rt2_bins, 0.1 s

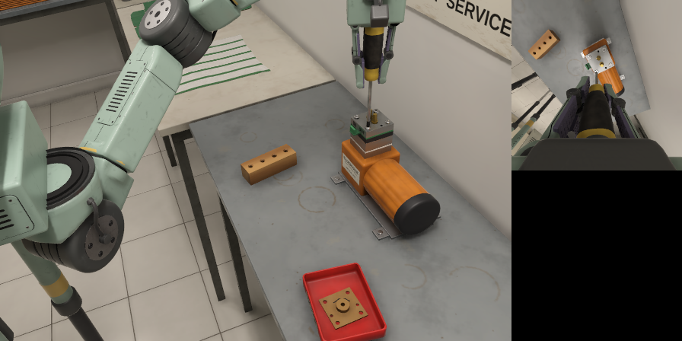R 757 48 273, 0 -1 -100, 89 -46 0, 24. Base. Camera 375 -552 665, 19 74 -64, 93 -34 -11

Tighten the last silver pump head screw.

0 128 128 128 128 128 82 255 128 128 128
